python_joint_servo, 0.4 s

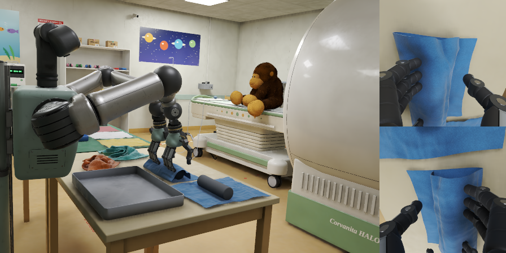R joints 114 -4 -109 79 -71 15 -13, 574 87 866, 20 4 -98, -97 -12 -21, 68, tips 0 -43 145, 23 42 147, 0 42 147, -23 42 147. L joints 120 40 -117 109 -73 8 -17, 557 227 862, 20 3 -98, 97 12 20, 67, tips 0 43 145, 23 -42 147, 0 -42 147, -23 -42 147. Torso joints 572. Base. Camera 14 -1173 1233, 42 89 -15, 91 -42 5
right.servo_j([1.985, -0.066, -1.899, 1.376, -1.236, 0.270, -0.234])
right.gripper.move(0.068)
right.move_thumb(0.000, -0.043, 0.145)
right.move_index(0.023, 0.042, 0.147)
right.move_middle(0.000, 0.042, 0.147)
right.move_ring(-0.023, 0.042, 0.147)
left.servo_j([2.099, 0.701, -2.043, 1.900, -1.278, 0.141, -0.293])
left.gripper.move(0.067)
left.move_thumb(0.000, 0.043, 0.145)
left.move_index(0.023, -0.042, 0.147)
left.move_middle(0.000, -0.042, 0.147)
left.move_ring(-0.023, -0.042, 0.147)
torso.move(0.572)
base.move(0.000, 0.000, 0.000)

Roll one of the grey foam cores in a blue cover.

right.servo_j([1.983, -0.128, -1.963, 1.235, -1.246, 0.457, -0.319])
right.gripper.move(0.078)
right.move_thumb(0.000, -0.049, 0.145)
right.move_index(0.023, 0.047, 0.147)
right.move_middle(0.000, 0.047, 0.147)
right.move_ring(-0.023, 0.047, 0.147)
left.servo_j([2.106, 0.643, -2.102, 1.789, -1.267, 0.301, -0.357])
left.gripper.move(0.078)
left.move_thumb(0.000, 0.049, 0.145)
left.move_index(0.023, -0.046, 0.147)
left.move_middle(0.000, -0.047, 0.147)
left.move_ring(-0.023, -0.047, 0.147)
